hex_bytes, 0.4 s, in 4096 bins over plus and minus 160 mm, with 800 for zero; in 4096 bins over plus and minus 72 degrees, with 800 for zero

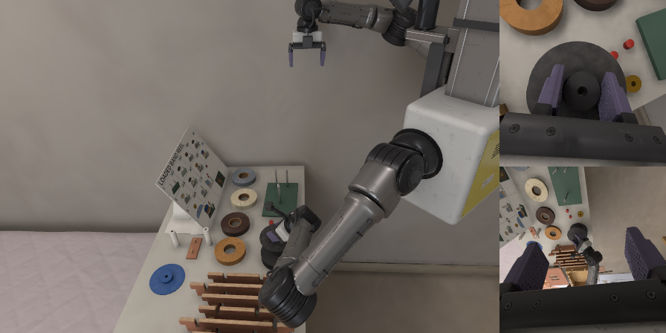R 149 413 1150, -5 100 -4, 99 5 -10, 94. L -11 880 809, -54 71 45, 63 0 77, 43. Base. Camera 987, -7 59 81, 99 12 0

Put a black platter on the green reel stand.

800800800800800800000AE0B2081978D7FC87CB10800800800
